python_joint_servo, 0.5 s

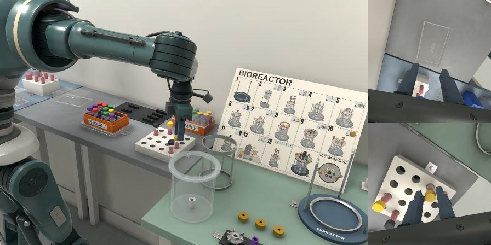R joints 95 87 -120 114 -100 67 -106, 333 -421 78, 0 1 -100, -71 -70 -1, 25. L joints 106 46 -112 101 -81 78 -28, 467 216 202, 0 0 -100, -99 -16 0, 40. Torso joints 487. Base. Camera -475 -871 578, 79 42 -44, 49 -87 5
right.servo_j([1.663, 1.525, -2.099, 1.990, -1.744, 1.170, -1.853])
right.gripper.move(0.025)
left.servo_j([1.850, 0.798, -1.948, 1.771, -1.412, 1.364, -0.489])
left.gripper.move(0.040)
torso.move(0.487)
base.move(0.000, 0.000, 0.000)

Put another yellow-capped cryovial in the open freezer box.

right.servo_j([1.670, 1.537, -2.079, 2.003, -1.738, 1.196, -1.856])
right.gripper.move(0.015)
left.servo_j([1.851, 0.799, -1.948, 1.772, -1.412, 1.364, -0.488])
